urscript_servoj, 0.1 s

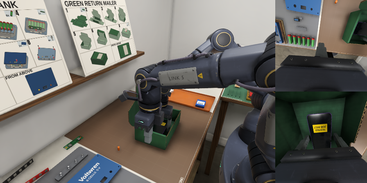R joints -22 52 6 87 -28 54 131, 485 1 27, 0 0 -100, -100 -8 0, 85. L joints 16 12 20 103 -26 70 18, 411 264 173, 0 0 -100, 8 -100 0, 0. Torso joints 450. Base. Camera 192 696 593, 46 -77 -45, -86 -52 0
servoj([-0.3859, 0.9006, 0.1048, 1.5189, -0.4955, 0.9476, 2.2878]) # right
rq_move(57) # right
servoj([0.2705, 0.2013, 0.3425, 1.7977, -0.4454, 1.2135, 0.3162]) # left
rq_move(255) # left
set_torso([0.450])
set_base([0.000, 0.000, 0.0000])

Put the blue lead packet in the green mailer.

servoj([-0.3899, 0.8760, 0.1099, 1.5171, -0.4865, 0.9742, 2.2813]) # right
servoj([0.2718, 0.2008, 0.3423, 1.7983, -0.4434, 1.2122, 0.3144]) # left
rq_move(254) # left
set_base([0.000, 0.000, -0.0001])
